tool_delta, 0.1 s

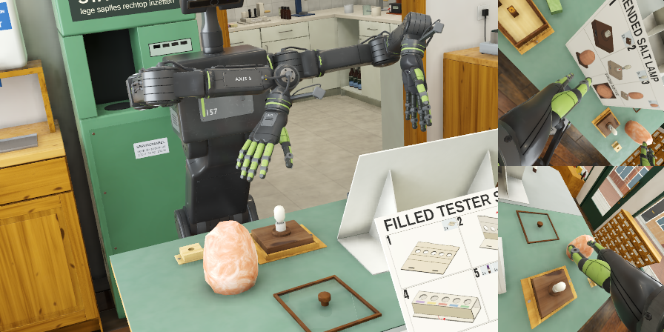R 17 479 1355, 1 100 1, -51 1 -86, 50, tips 71 83 89, 34 143 97, 6 153 104, -22 136 106, -49 110 95. L 342 380 1513, -75 45 -48, -54 -84 7, 49, tips 69 -88 87, 34 -146 93, 5 -157 98, -22 -145 97, -49 -124 82. Base. Camera 676, -3 32 95, 99 10 0

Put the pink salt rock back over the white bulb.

R500500500t498505497i501504496m500504494r499512487l500514487 L500500500500500500501t500500500i500500500m500500500r500498497l500501500
